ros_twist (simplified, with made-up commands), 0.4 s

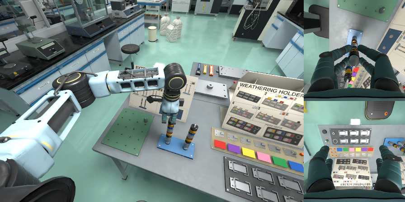R 359 -427 432, 0 0 -100, 0 100 0, 112, tips 19 -66 131, 19 66 131, -19 66 131, -19 -66 131. L 462 63 237, 0 0 -100, 97 23 -1, 11, tips 19 14 130, 19 -13 129, -19 -19 131, -19 18 132. Base. Head 19 46. Camera 129 24 687, 66 23 -72, 32 -95 0

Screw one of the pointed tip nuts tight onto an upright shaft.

right_twist: {linear: {x: 0.000, y: 0.000, z: 0.000}, angular: {x: 0.00, y: 0.00, z: 0.00}}
right_gripper: {position: 0.112}
right_thumb: {thumb_x: 0.000, thumb_y: 0.000, thumb_z: 0.000}
right_index: {index_x: 0.000, index_y: 0.000, index_z: 0.000}
right_middle: {middle_x: 0.000, middle_y: 0.000, middle_z: 0.000}
right_ring: {ring_x: 0.000, ring_y: 0.000, ring_z: 0.000}
left_twist: {linear: {x: 0.035, y: -0.011, z: 0.000}, angular: {x: 0.01, y: -0.01, z: -2.02}}
left_gripper: {position: 0.000}
left_thumb: {thumb_x: 0.000, thumb_y: -0.035, thumb_z: -0.017}
left_index: {index_x: 0.000, index_y: 0.048, index_z: -0.027}
left_middle: {middle_x: 0.000, middle_y: 0.052, middle_z: -0.034}
left_ring: {ring_x: 0.000, ring_y: -0.050, ring_z: -0.034}
cmd_vel: {linear: {x: 0.000, y: 0.000}, angular: {z: 0.000}}
head: {pan: 0.00, tilt: 0.00}
